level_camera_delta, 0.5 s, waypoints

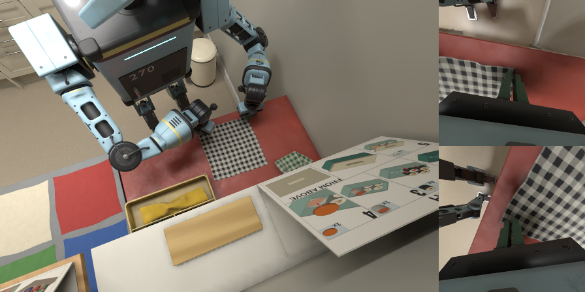R -46 939 395, 0 100 0, 89 0 -46, 4. L 172 939 479, 0 100 -2, 95 1 30, 7. Base. Camera 964, 4 94 33, 100 -4 0

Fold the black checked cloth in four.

R507489479500519500511 L506489478500539500508 B500500500
